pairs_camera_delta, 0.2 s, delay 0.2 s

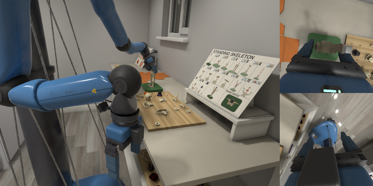R -39 183 442, -3 94 35, -49 29 -82, 94. L 120 -192 1383, 44 80 41, 25 33 -91, 80. Base. Camera 466, 2 -94 -35

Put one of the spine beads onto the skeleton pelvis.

R: position x=+0 y=+0 z=+0 | L: position x=-4 y=-6 z=-3 rotation rx=+0.1 ry=+0.0 rz=+0.0 | base forward=+0 left=+0 turn_left=+0.0
